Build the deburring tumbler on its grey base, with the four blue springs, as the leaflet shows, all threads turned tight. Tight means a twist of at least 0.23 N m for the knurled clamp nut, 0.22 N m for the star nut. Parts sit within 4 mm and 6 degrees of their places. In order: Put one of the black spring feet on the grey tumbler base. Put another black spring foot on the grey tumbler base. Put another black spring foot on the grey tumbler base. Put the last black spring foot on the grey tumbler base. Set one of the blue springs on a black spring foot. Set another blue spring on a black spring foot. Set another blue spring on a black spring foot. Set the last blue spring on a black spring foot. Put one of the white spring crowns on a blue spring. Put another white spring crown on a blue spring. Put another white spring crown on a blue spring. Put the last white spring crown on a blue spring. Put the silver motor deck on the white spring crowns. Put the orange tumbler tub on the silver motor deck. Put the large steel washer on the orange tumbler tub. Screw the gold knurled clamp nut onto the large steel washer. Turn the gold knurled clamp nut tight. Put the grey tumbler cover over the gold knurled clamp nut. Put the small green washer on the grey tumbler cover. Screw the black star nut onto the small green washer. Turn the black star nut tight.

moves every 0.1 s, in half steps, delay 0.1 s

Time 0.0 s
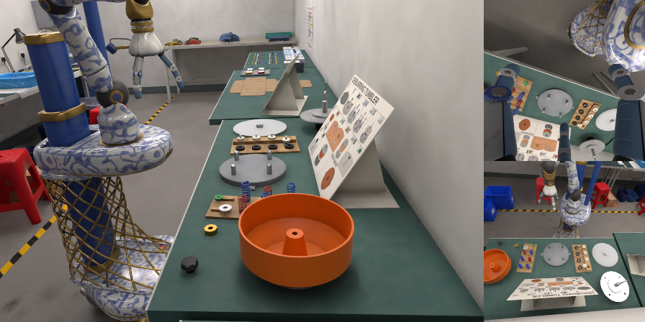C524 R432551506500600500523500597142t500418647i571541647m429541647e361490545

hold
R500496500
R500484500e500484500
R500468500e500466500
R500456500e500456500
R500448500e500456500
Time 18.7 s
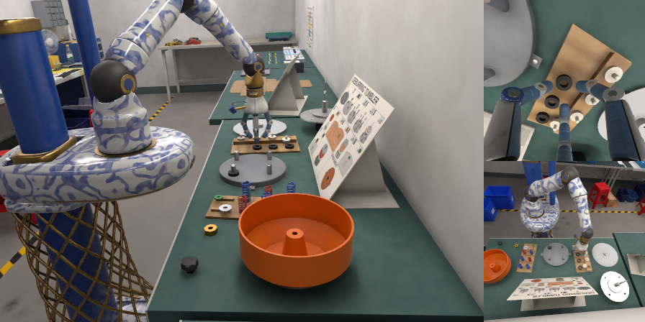C524 R508613559500600500507500600042t500471647i525514646m475515646e455493533

R498538498
R500532500
R500518500
R500508500
hold
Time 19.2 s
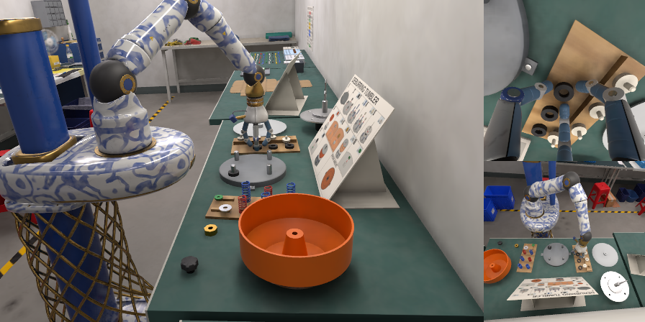C524 R508621559500600500507500600042t500471647i525514646m475515646e458498534

R500502500
hold
Ri501500500
Rm499500500
Rt500502500i499499500m501499500
Rt500505500i497498500m504498500
hold
Rt500505500i497498500m504498500
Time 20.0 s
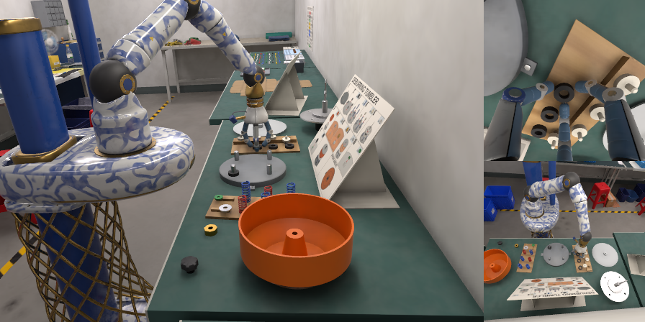C524 R508621559500600500507500600038t500474647i524513646m477514646e458498534

Rt500505500i497498500m504498500
Rt500505500i497498500m504497500
Rt500505500i496498500
Rt500502499i498499499m502499499
R500502500t500505497i494497497m506496497
Rt500508496i491495495m510494495
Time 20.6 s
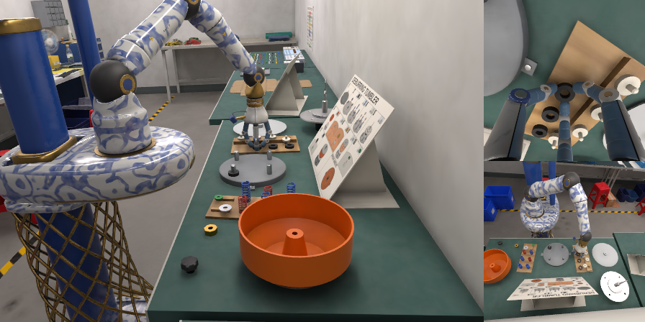C524 R508621559500600500507500600030t500478647i521512646m480512647e458498534

Ri491495496m509494496
R500494498i492495497
R500484498
R500472498
R500462492
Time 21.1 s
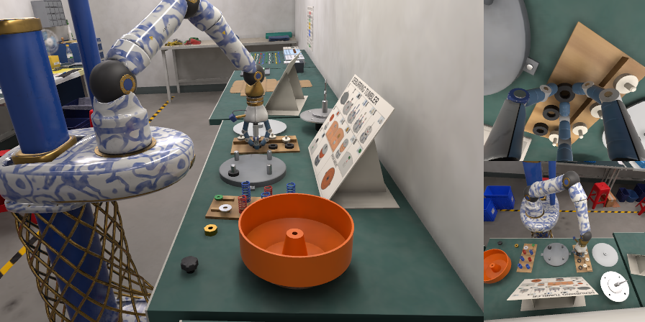C524 R508619559500600500507500600028t500479646i520512646m481512646e458497534

R505458462
R508456431
R511460412
R510468408498500500500
R509474406e504466458
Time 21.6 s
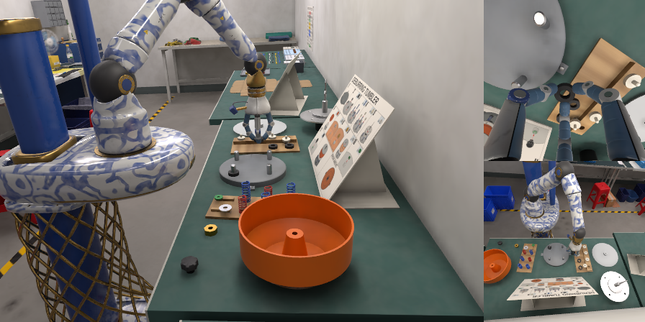C524 R510608543500600501507499600028t500479646i520512646m481512646e457487525

R509476404
R511478404
R513482403
R511484404
R510486408i493494496
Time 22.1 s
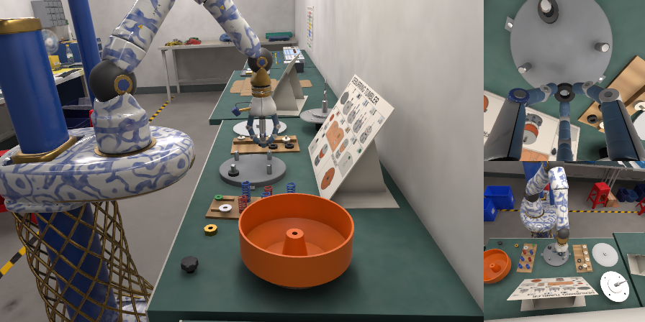C524 R513602517501600500507500600028t500479646i520512646m481512646e459478511

R508492419e510492467
R507498435
R505502456
R503506473
R502506487
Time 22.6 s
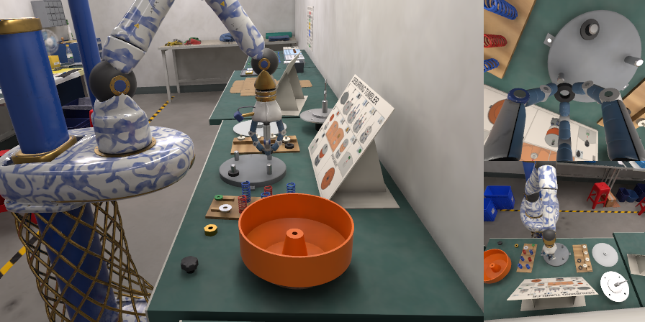C524 R514601499500600500507500600028t500479646i520511645m481511646e462475502

R501502496
hold
hold
R500514500
R500526500
R502532500
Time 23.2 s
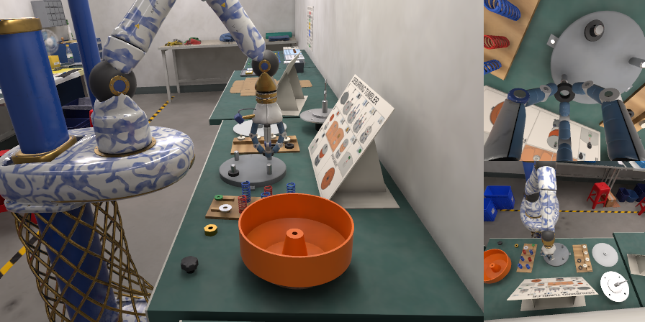C524 R515603498500600500507500600028t500479646i520511645m481511646e464476501

R502530500500500500500
R500524498
R500518500
R498520500
R500526500
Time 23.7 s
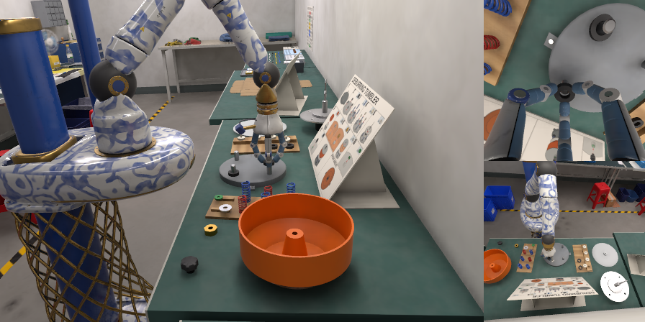C524 R515611498500600500507500600028t500479646i520511645m481511646e469480502

R500530498
R498528500
R498518500
R500510500
hold
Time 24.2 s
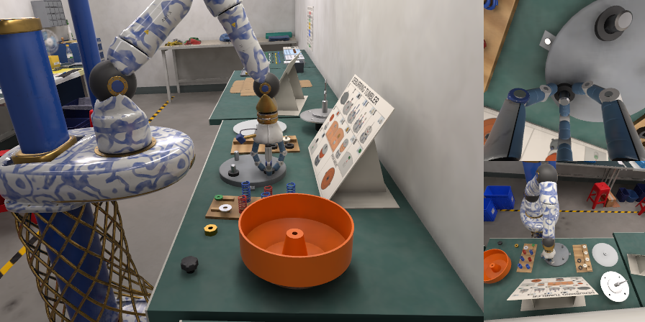C524 R515617498500600500507500600028t500479646i520511645m481511646e473484502

hold
hold
R498500500500498500500t500504499i497497499m504497498
R498498500500496500500t500501500i499500500m501500500
R500496500500496500500t500499500i501500500m499501500
R500492500t500499500i502501500m499501500
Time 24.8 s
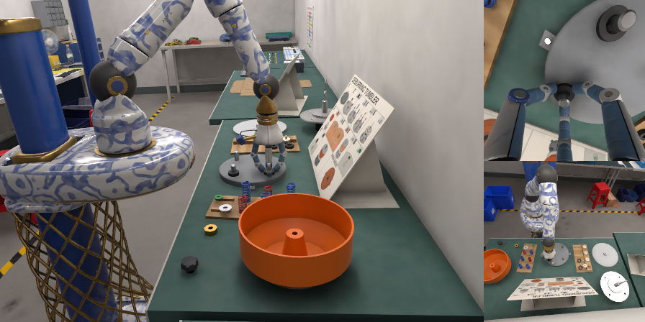C524 R515618498500600500506500600029t500478647i520511646m480512646e473485502

R500478500t500498500i502501500m499501500
R500460500t500497500i503501500m498501500
R498444502t500495500i504502500m496502500e462470504
R500436510500498500500t500495500m496502500e456468507
R505452542500492500500i502501501
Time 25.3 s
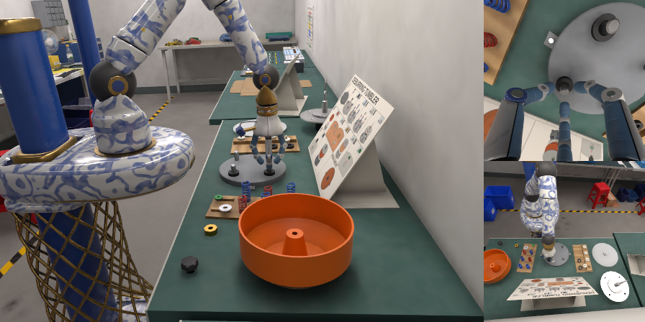C524 R515610498500600500505500600036t500474647i523513646m478513646e468480502

R511476575500484502500i501501501
R513494593500478502500
R511502596500476500500
R511506596500476498500
R511510596500476500500e501530547
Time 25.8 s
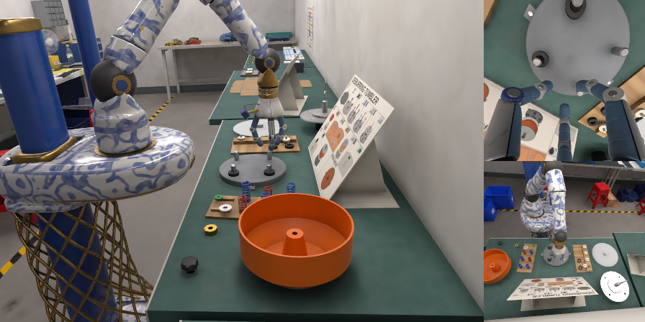C524 R517603517500600500490500599043t500471647i526515647m475515646e463480509

R513512593500478500500e503534546
R511516594502478500500e505536542
R511518594502476500500
R513520591502476500500
R509520576502482498500
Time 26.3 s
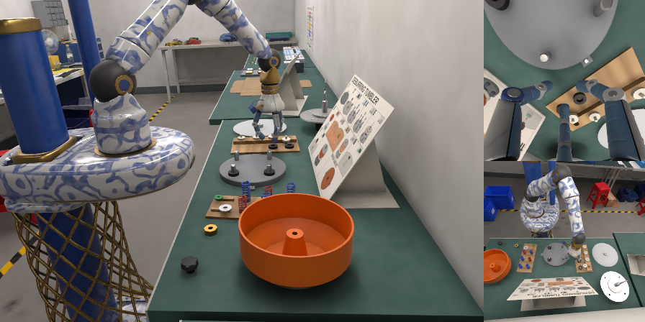C524 R520607544499600499468501595043t500471647i526515647m475515646e464489522

R506518558502488498500
R504516538502494500500
R504514522
R502508510
hold
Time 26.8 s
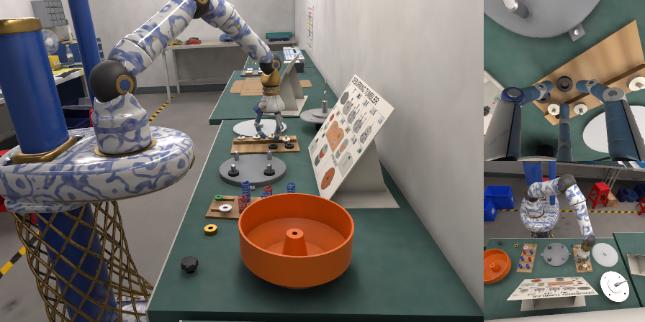C524 R522612558500600500458500591043t500471647i526515647m475515646e466498528

hold
R500500498
R500502498
R500508500
R502516500
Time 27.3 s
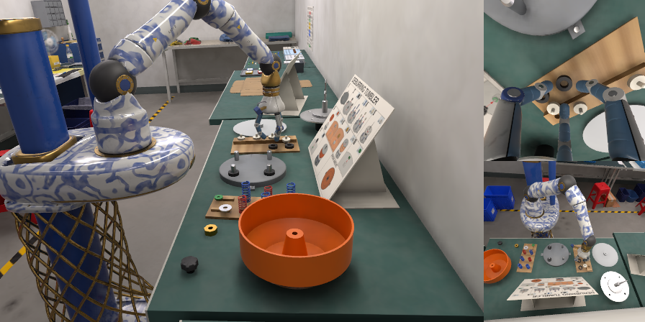C524 R522612558500600500458500591043t500471647i526515647m475515646e466498528

R502530500
R500540500
R500532500
R502518500
R502508500
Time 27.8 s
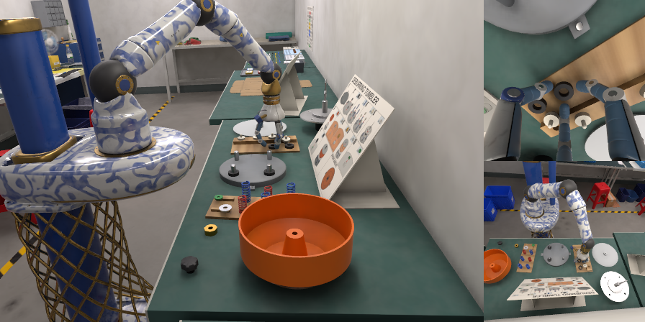C524 R522620558500600500458500591043t500471647i526515647m475515646e469503529

R500504500
hold
hold
R500502500t500505500i496498500m504497500
hold
Rt500506500
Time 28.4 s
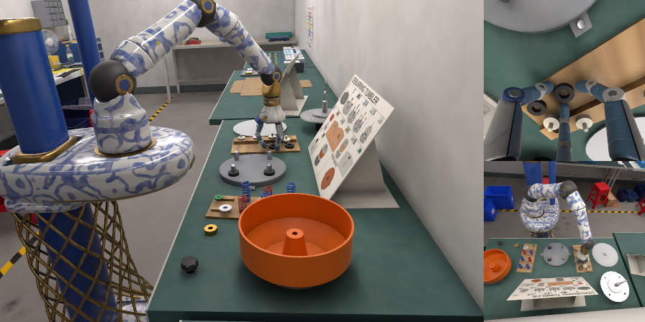C524 R522621558500600500458500591039t500473647i524514647m477514646e469503529

Rt500505500i496498500m504498500
Rt500505500i496498500m504498500
Rt500505500i496497500m504498500
Rt500502499i499499499m502499499
Rt500505497i494496497m506497497
Rt500508496i490494495m510494495
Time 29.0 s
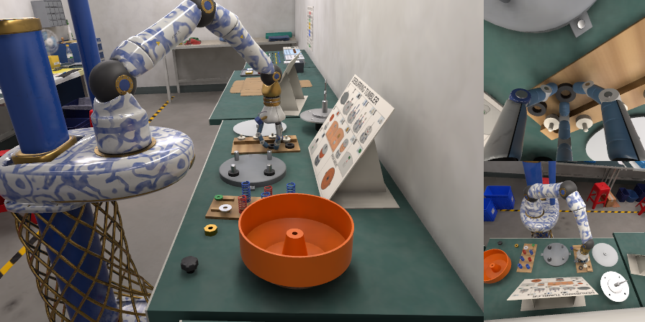C524 R523621558500600500458500591030t500479647i521512647m480512647e469503529

hold
R500498500
R500490500
R495478495
R487468486
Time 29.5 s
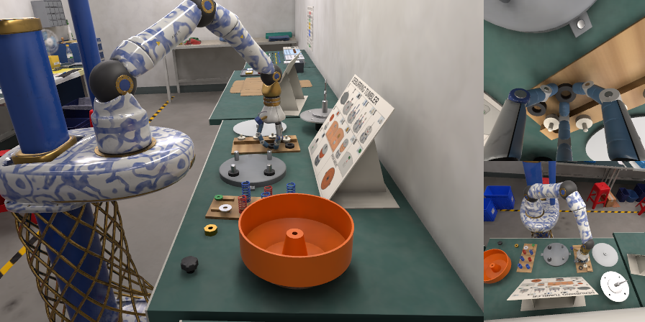C524 R522620558500600500458500591028t500480646i520512646m481511646e469503529

R472460473e471454490
R450454453e459434480
R432452438
R429454431
R427460431
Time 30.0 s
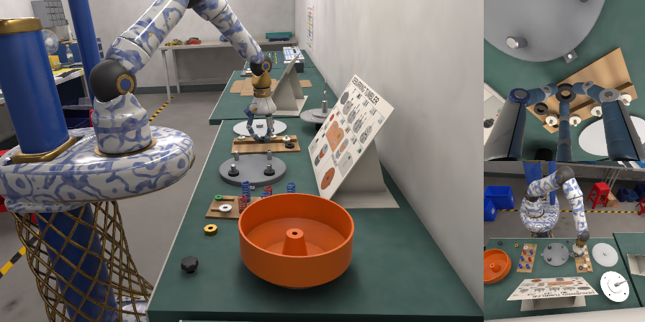C524 R512610549501600501458500591028t500480646i520512646m481511646e461488524

R424466430
R429472433
R439482443
R455492458
R470502473
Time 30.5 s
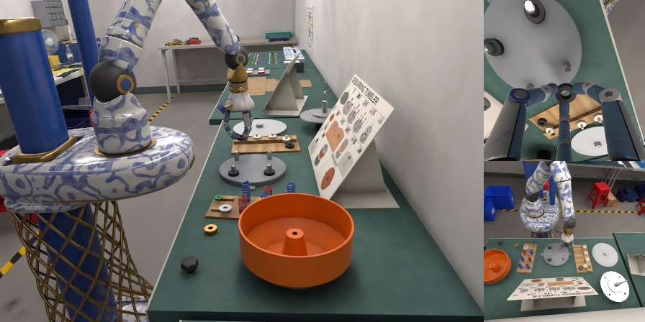C524 R494601531501600501458500591028t500480646i520512646m481511646e449472511

R485506485
R494502493
hold
hold
R500500500
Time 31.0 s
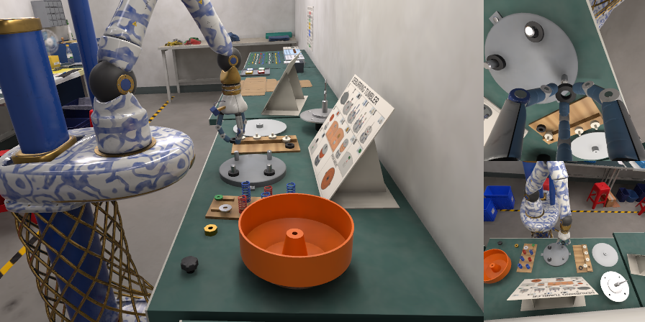C524 R489602527500600500458500591028t500480646i520512646m481511646e448471509

R500506500
R500520498m509496496
R502530498
R504532499
R502528500
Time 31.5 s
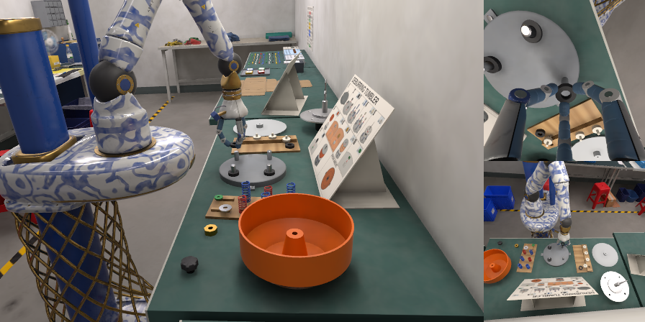C524 R490606527500600500458500591027t500480646i520512646m481511646e451473510

R500522498
R500520498
R500522500
R500528500
R500530500
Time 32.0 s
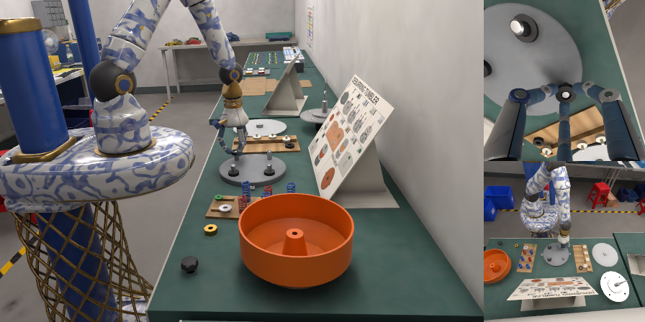C524 R490613527500600500459500591028t500480646i520512646m481511646e455477513

R500524498
R500514498
R498506500t500504499i494496498m506498498
Rt500505498i493496497m508497497
Rt500504499i494496498m507497498
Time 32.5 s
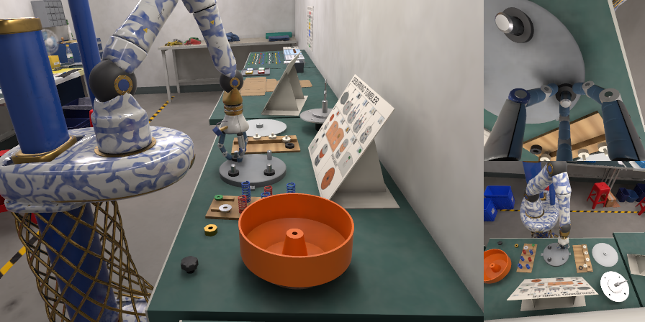C524 R490618527500600500458500591028t500479646i520512646m481511646e459480515

R500500498
hold
R500500500500498500500t500502499i497498499m504498499
R500500500500496500500t500500499i499500500m501500500
R500498500500494500500t500499500i501500500m499500500
R500496498t500498500i501501500m499501500
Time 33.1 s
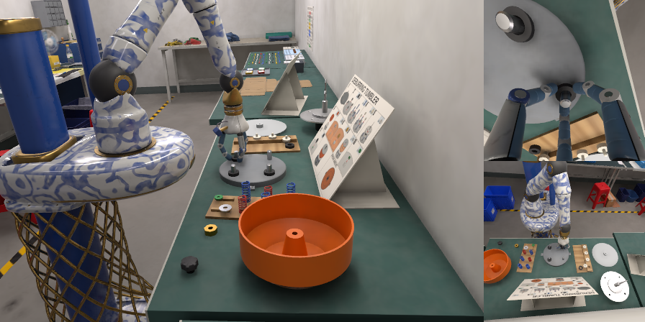C524 R490618527500600500457500590030t500479646i520512647m480512647e459480515

R500486498t500498500i502501499m498501499e484492503
R500468500t500497500i502501500e473482497
R501450504t500494500i504502500m496503500
R507436505t500494500m496502500
R528440517500502500500
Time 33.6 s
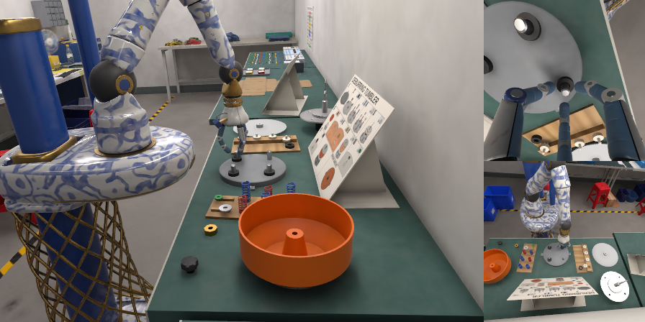C524 R490610527500600500455500590038t500473647i524514646m477514646e454476513

R559464537500506500500
R583490555498510500500
R592504559498510500500
R589510557500508500500
R587512556502508498500e543558538
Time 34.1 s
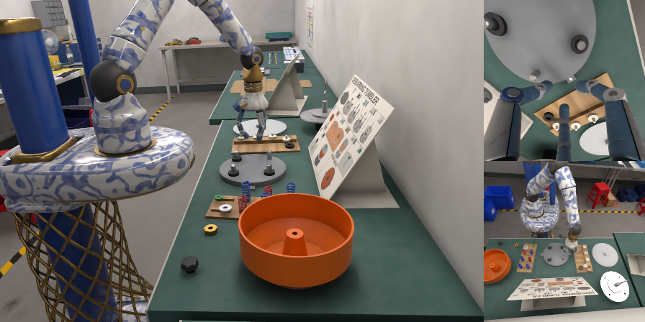C524 R509603539499600499462501592043t500470647i525515646m475515646e456479516

R587518558502510498500e543566538
R590522559502510498500e548574533
R582522553502508498500e546574525
R566522542502506498500e539566519
R547522531e529554512
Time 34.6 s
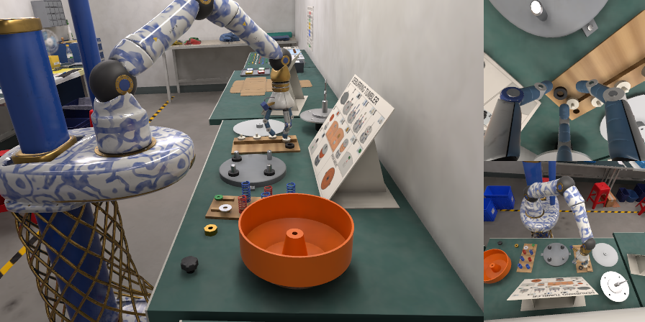C524 R531608554500600499469501595043t500470647i525515646m475515646e469498526

R530520518502502500500e520540508
R516516509e511524504
R507506505
hold
R500500500
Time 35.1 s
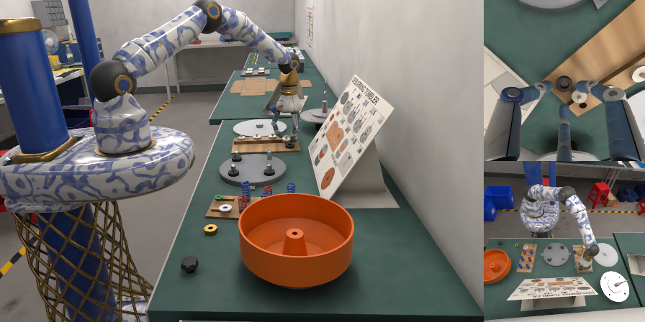C524 R537612558499600499470500595043t500470647i525515646m475515646e474508528

hold
R500504500
R500510502
R502522502
R502536502
R500538500
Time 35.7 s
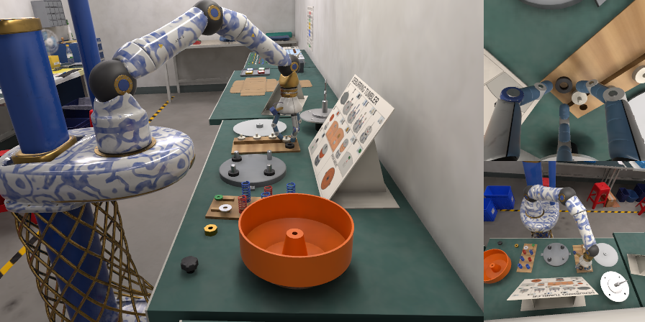C524 R537615558500600500470500595043t500470647i525515646m475515646e474510528

R500526500
R500514500
R500506500
R500502500
hold
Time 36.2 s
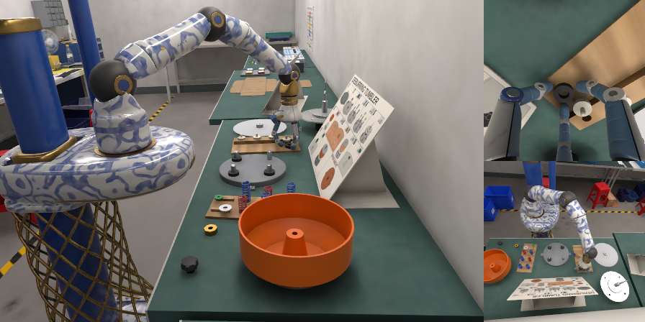C524 R537621558500600500470500595043t500470647i525515646m475515646e476514529

Rm500500501
Ri501500501
hold
Rt500505500i497498500m503498500
Ri496497500m504498500
Rt500505500m504498500
Rt500505500i496498500m504498500
Rt500505500i496498500m504498500
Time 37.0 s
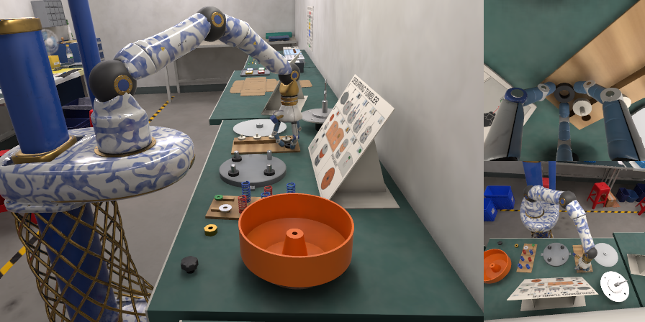C524 R538621558500600500470500596034t500476647i522512646m478512646e476514529

Rt500505500i496498500m504498500
Rt500501500i499500500m501500500
Rt500504498i495497498m505497498
Rt500507496i491495495m509495495
Ri490494495m510494495
R500498500i491495496
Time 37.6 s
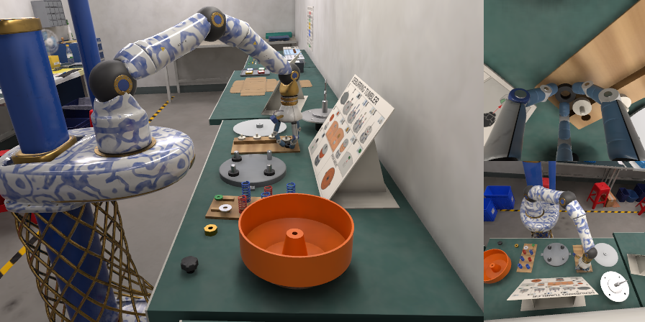C524 R538621558500600500470500596028t500479646i520511646m481511646e476514529

R500490500m509495497
R499480496
R494472489i491496497
R482462473
R470452453t500504499i494498498m506496497
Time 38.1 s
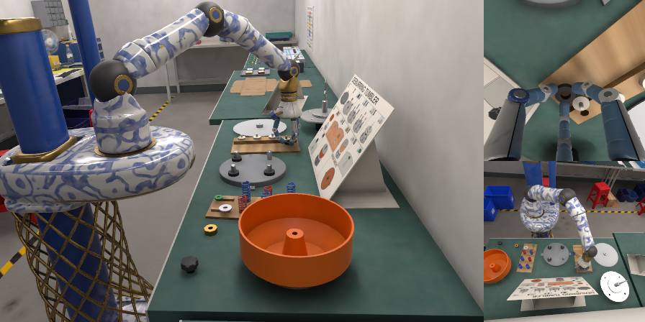C524 R537616556500600500470500595028t500479646i520511646m481511646e475510528

R459450437500500500500
R453454430t500505498i493497497m508495496
R452460426t500507497i492496496m509495496
R452464424i491496496e467438466
R453472430
